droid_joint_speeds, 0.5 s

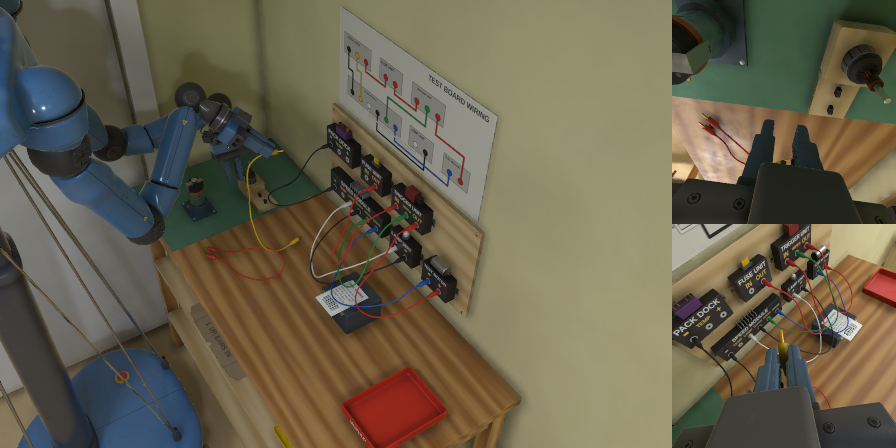R joints -32 20 117 -52 -105 43, 558 -117 392, 61 -52 -60, -64 -76 0, 10. L joints -1 22 76 18 -99 90, 566 138 122, -2 -30 -95, 100 -7 0, 22. Torso joints 784. Base. Camera -56 -1390 1437, 40 62 -68, 84 -54 0

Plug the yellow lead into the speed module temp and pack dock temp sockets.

[-0.17, 0.27, 0.31, -0.32, -0.05, -0.58, 1.00, 0.00, 0.00, 0.00, 0.00, 0.00, 0.00, 0.76, 0.000, 0.000, 0.000, 0.000]
